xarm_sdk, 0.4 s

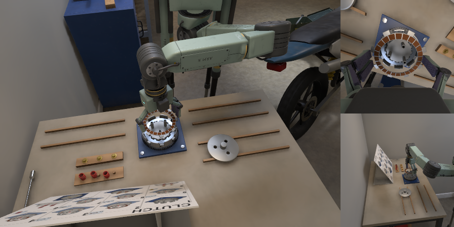R 632 -112 99, 0 1 -100, 58 -82 -1, 116. Base. Camera 1059 -29 661, -63 -7 -77, -7 100 -4
arm.set_servo_cartesian([631.6, -112.2, 98.9, -179.6, -0.2, 35.4])
arm.set_gripper_position(825)
base.move(0.0, 0.0, 0.0)

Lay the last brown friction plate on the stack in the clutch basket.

arm.set_servo_cartesian([630.2, -114.9, 93.5, -179.7, 0.2, 35.6])
arm.set_gripper_position(793)
base.move(-0.2, 0.1, 0.0)
